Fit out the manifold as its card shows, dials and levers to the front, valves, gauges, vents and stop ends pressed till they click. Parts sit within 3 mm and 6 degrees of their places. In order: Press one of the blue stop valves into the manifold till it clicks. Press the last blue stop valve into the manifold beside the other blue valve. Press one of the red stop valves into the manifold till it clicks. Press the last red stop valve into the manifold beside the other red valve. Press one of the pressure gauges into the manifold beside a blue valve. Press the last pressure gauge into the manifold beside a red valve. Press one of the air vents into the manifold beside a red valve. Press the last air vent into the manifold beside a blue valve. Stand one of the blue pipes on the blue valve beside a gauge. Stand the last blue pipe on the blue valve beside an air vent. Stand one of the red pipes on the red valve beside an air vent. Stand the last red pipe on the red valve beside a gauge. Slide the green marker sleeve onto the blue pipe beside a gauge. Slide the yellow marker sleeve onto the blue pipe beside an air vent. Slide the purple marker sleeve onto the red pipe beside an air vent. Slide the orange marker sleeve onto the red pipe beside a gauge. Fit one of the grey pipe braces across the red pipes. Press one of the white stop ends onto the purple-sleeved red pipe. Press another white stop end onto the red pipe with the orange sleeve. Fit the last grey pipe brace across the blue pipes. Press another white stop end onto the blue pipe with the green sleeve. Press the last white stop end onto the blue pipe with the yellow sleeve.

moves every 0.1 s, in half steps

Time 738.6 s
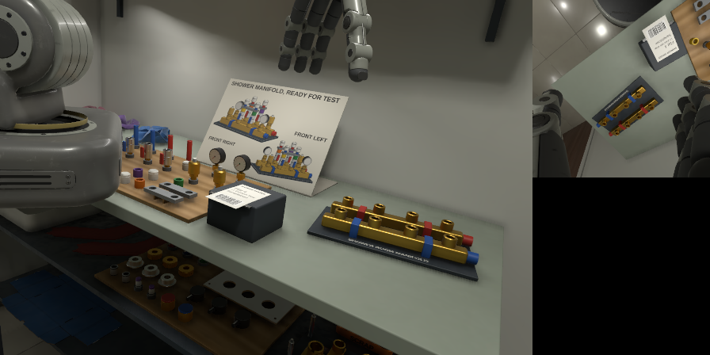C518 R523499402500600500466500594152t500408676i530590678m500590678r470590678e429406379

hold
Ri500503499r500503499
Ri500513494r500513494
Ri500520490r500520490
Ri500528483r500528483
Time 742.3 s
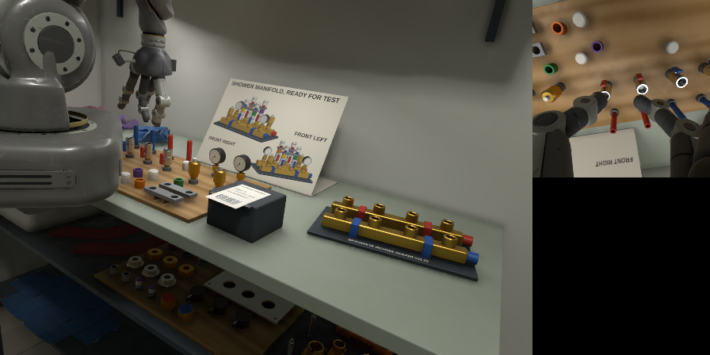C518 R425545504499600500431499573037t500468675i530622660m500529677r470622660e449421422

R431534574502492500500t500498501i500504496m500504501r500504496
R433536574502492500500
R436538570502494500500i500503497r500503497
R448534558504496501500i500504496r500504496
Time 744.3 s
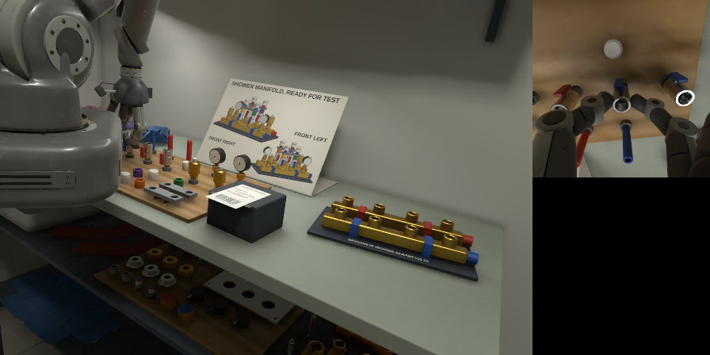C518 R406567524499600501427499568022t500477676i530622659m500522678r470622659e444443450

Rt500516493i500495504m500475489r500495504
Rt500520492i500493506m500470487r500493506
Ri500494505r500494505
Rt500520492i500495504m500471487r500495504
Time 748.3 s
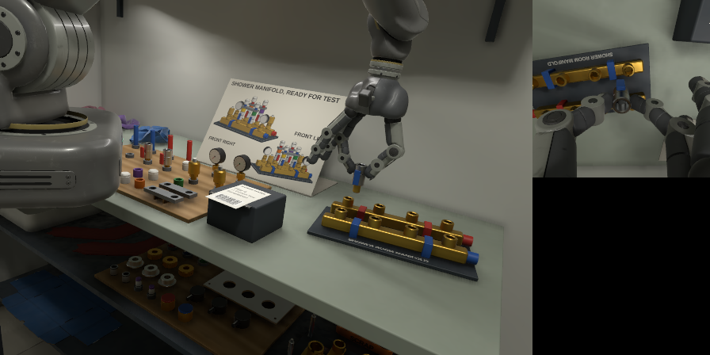C518 R557545432496600500417497555018t500479675i530596676m500520677r470596676e488429381

R590506446500498498500
R588512448
R583518449498498500500
R565524462
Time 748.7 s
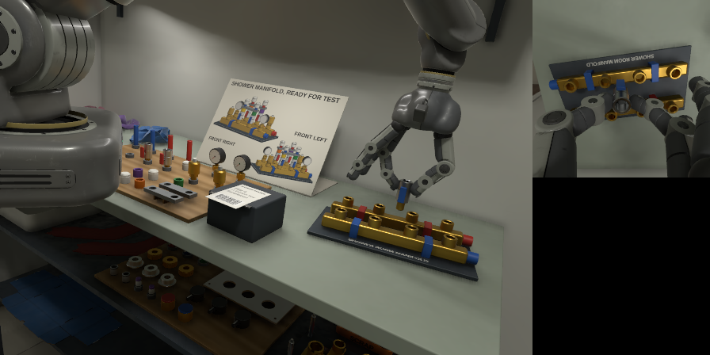C518 R575549421496600500416497554018t500479675i530596676m500520677r470596676e498439377

R540532476500500498500
R518526489
hold
hold
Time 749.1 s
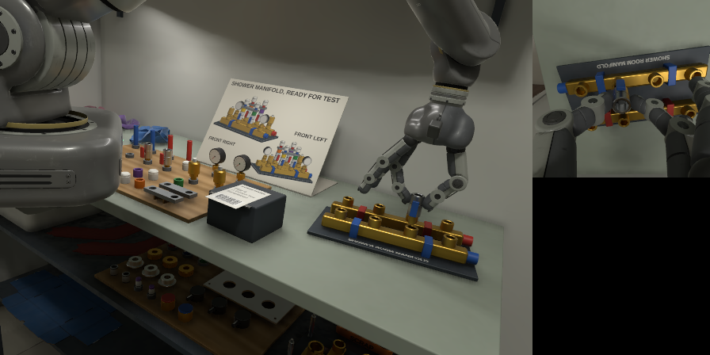C518 R579553419496600500416497554018t500479675i530596676m500520677r470596676e502443376

hold
hold
R502500498500498500500
R504504499500490500500
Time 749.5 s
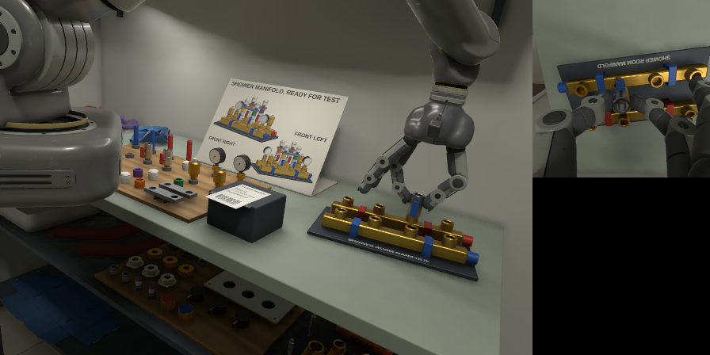C518 R579553419497600500415497553018t500479675i530596676m500520677r470596676e502443376

R505506497500484500500
R502508498500488500500
R500510500
R500512500
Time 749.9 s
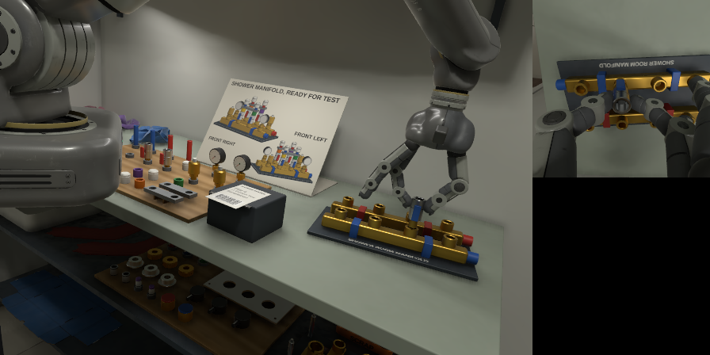C518 R580555418497600500412497547018t500479675i530596676m500520677r470596676e503445376

R500510500
R500510500
R500510500
R500512500
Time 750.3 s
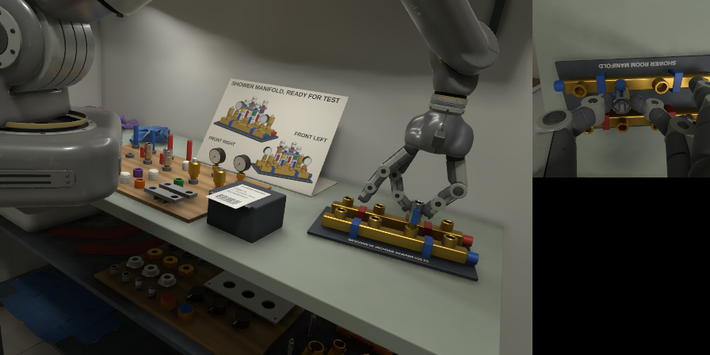C518 R580557418497600500412497547018t500479675i530596676m500520677r470596676e504445376

R500514500
R500514500
R500514498
R500518498
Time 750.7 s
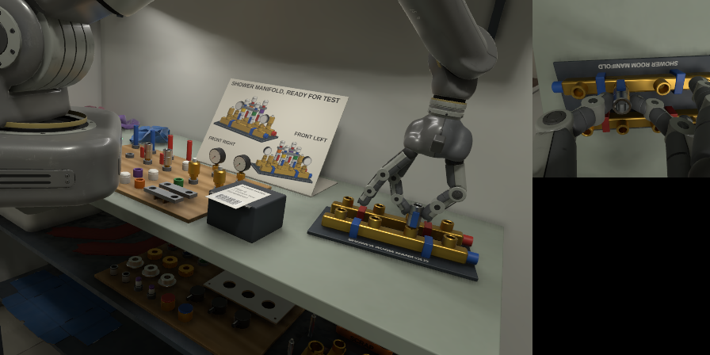C518 R580559418497600500412497547018t500479675i530596676m500520677r470596676e505446376

R498520498
R498520498
hold
hold
R500504500
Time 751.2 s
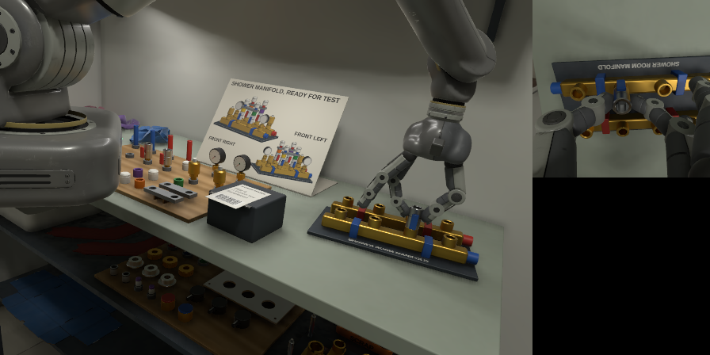C518 R580560418497600500412497547018t500479675i530596676m500520677r470596676e505447376

R498496500
R498496498
hold
hold
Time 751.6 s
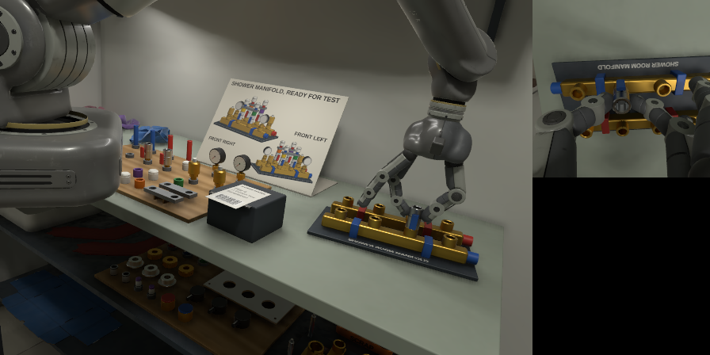C518 R580559418497600500412497547018t500479675i530596676m500520677r470596676e505447376

Rt500510497m500485495
Rt500499500m500499500
R500498500t500498500m500501500
Rt500497500m500502500
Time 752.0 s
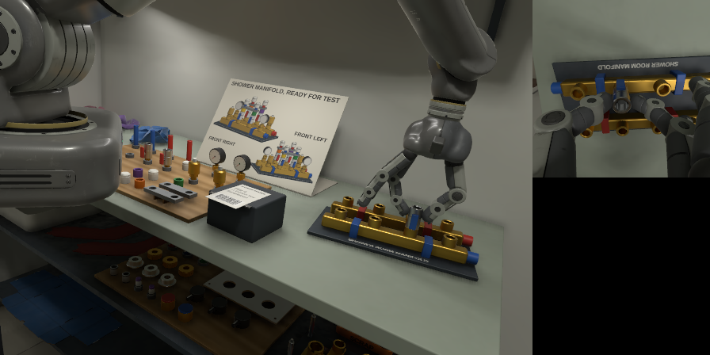C518 R580559418497600500412497547022t500476675i530596676m500522678r470596676e505446376

Rt500497499m500503499
hold
Rt500499500
Rt500498500i500512494m500501500r500512494
R498488500t500496501i500517490m500504501r500517490
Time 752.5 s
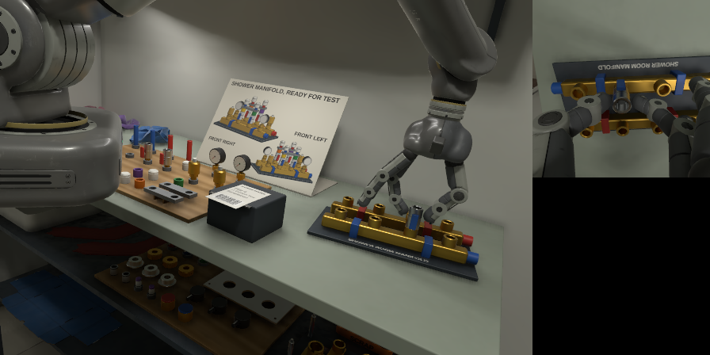C518 R580559418497600500412497547027t500474675i530598675m500524677r470598675e505446376

R498466502t500496501i500521487r500521487
R482450511t500496501i500517487r500517487
R455446527i500512490r500512490
R430454543500502500500t500496500m500504500
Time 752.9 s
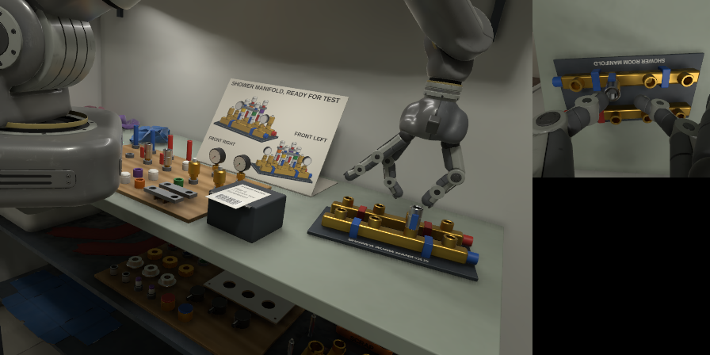C518 R575550421497600500412497547034t500470676i530618662m500528678r470618662e499440376

R417470551500504500500i500503497r500503497
R412484552500504500500i500503498r500503498
R412492554500506502500m500501500
R410498554500506502500i500505496r500505496
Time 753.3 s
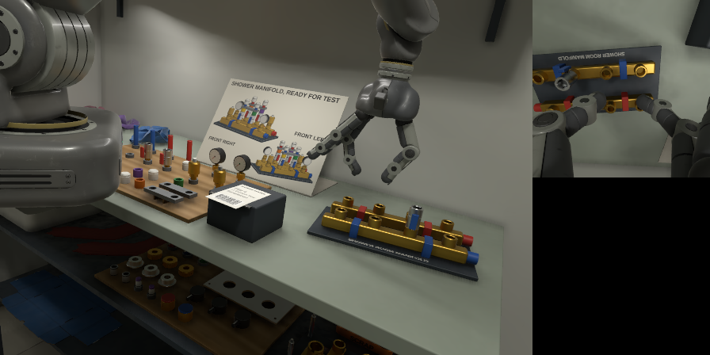C518 R556545433498600500414498550041t500467676i530619662m500531678r470619662e489430380

R410502554500506502500i500505495r500505495
R410502554500506500500i500504496r500504496
R410504554500506500500i500503497r500503497
R410504554500506502500i500505496r500505496
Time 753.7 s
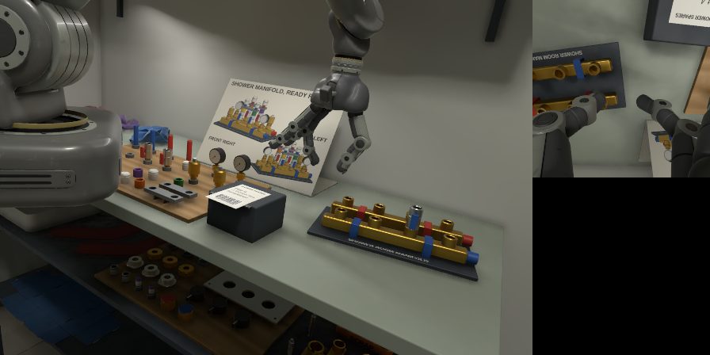C518 R536546445498600500416499554041t500467676i530620661m500531678r470620661e480423385

R410504554502506502500
R410504554502506500500
R410504554500506500500i500501499r500501499
R410504554500506500500
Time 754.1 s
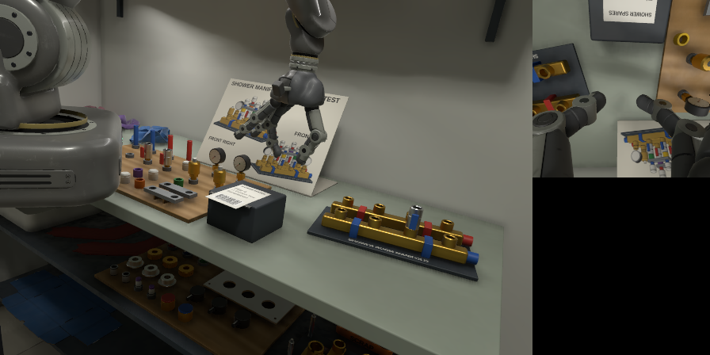C518 R516547457498600500419498559041t500467676i530625657m500531678r470625657e473420391

R410506554500506502500
R410504554502506502500
R412504554502506500500
R410504554500506500500
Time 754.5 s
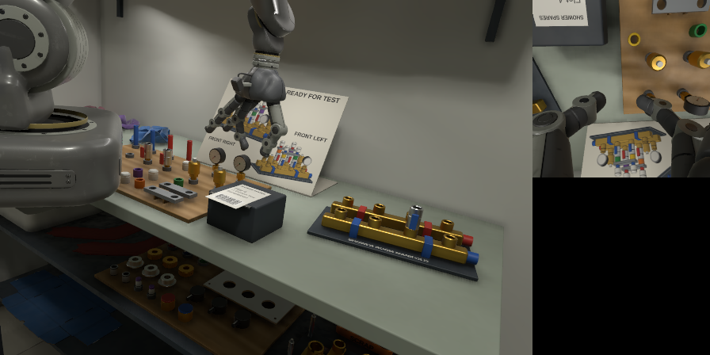C518 R496548469498600500422498563041t500467676i530625657m500531678r470625657e468418397

R410504554500506500500
R410504554502506500500
R410504554502506500500
R410504552500508502500
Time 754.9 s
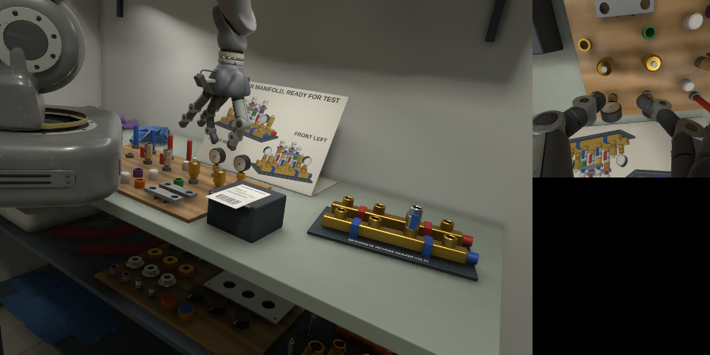C518 R476549482499600501425499567041t500467676i530625657m500531678r470625657e463418405

R410506554500508502500
R412506554502506500500
R410504554502506500500
R410504554502506500500
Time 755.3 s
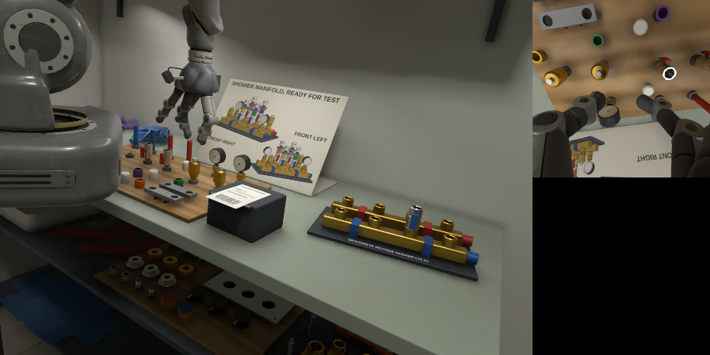C518 R456550494498600500430499571041t500467676i530625657m500531678r470625657e460421415

R412504554502506500500
R412504552502506500500
R410504552502506500500
R408504554500506500500
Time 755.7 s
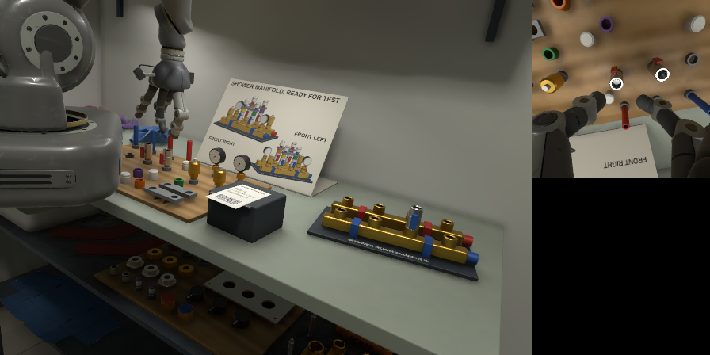C518 R436551506499600501433499574041t500467676i530625657m500531678r470625657e454425427

R410504554500506500500
R412506554502506500500
R412504554502504500500
R410504554502504500500
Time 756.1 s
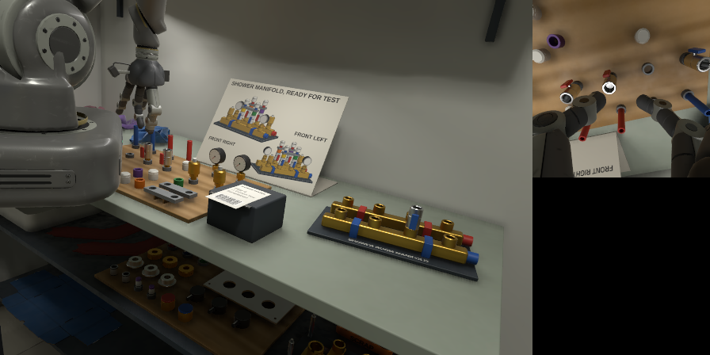C518 R419553517499600500436499577041t500467676i530625657m500531678r470625657e446432439

R410506554502504500500e463540551
R412508552502504500500
R417510549502504500500
R428512543502504500500
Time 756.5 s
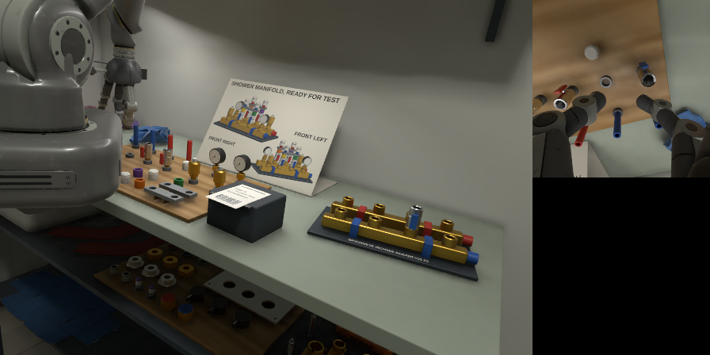C518 R397554530499600501439499580041t500467676i530625657m500531678r470625657e436441450

R446512532
R468510519
R489504506
hold
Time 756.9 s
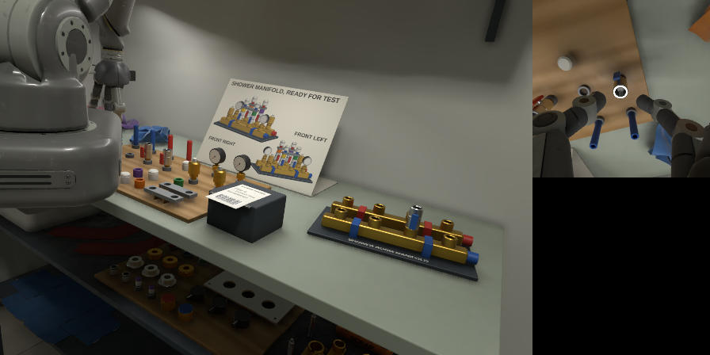C518 R389557535499600501440499580041t500467676i530625657m500531678r470625657e431446455

hold
R500500500
R500510500
R500526498
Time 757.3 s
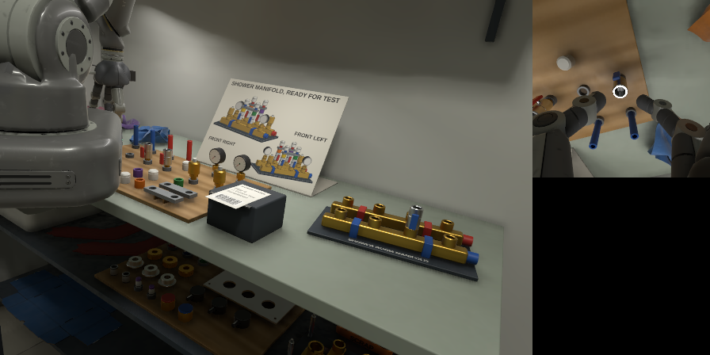C518 R389557535499600501440498580041t500467676i530625657m500531678r470625657e431446455

R500538498
R500540500
R500532500t500505500m500495500
R500520500
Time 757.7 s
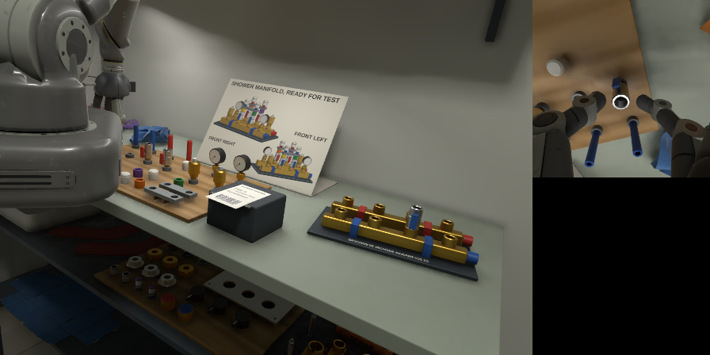C518 R389565535499600501440499580039t500468676i530625657m500530678r470625657e431450457

R500510500t500512500m500488500
R500504500t500508500m500492500
Rt500505499i500498502m500492498r500498502
Rt500512496i500494505m500482493r500494505
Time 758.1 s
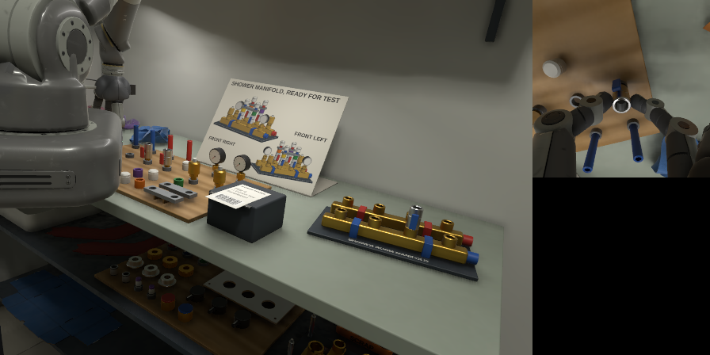C518 R389567535499600501440498580022t500476676i530625657m500521678r470625657e431450458

Rt500519492i500493506m500472487r500493506
Rt500520492i500493506m500471487r500493506
Rt500520492i500492506m500471487r500492506
Ri500492506r500492506
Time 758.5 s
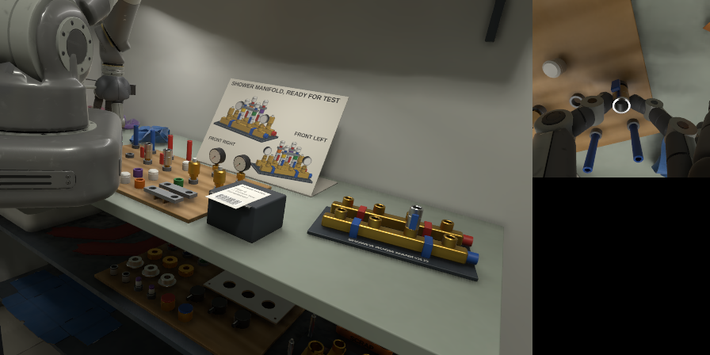C518 R389567535499600501440498580018t500478675i530617664m500519677r470617664e431450458

Ri500492506r500492506
R500488498i500492505r500492505
R500472498
R505448497
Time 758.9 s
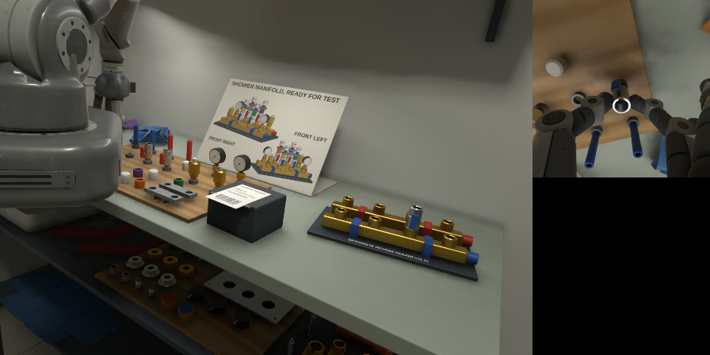C518 R389564535499600501440498580018t500478675i530606671m500519677r470606671e431449457

R514426490i500495502r500495502
R534420477i500494503r500494503
R559432463i500494503r500494503
R579450454500498500500i500494503r500494503
